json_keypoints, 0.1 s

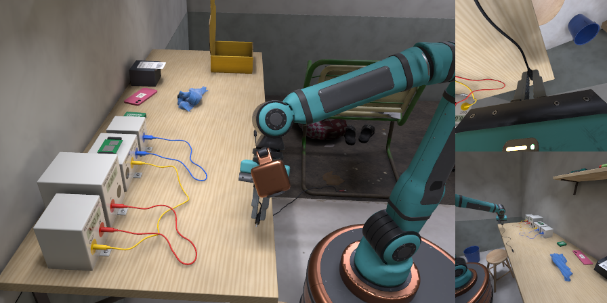R 448 325 65, -1 50 -87, -100 -3 0, 9. Camera 352 983 675, 21 -81 -55, -96 -26 1
{"arm": {"points": [449.1, 265.7, 169.6, 462.2, 325.7, 65.5, 433.0, 325.0, 65.5]}}

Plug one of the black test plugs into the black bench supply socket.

{"arm": {"points": [488.9, 261.7, 201.6, 513.1, 317.2, 97.4, 493.5, 322.0, 97.5]}}
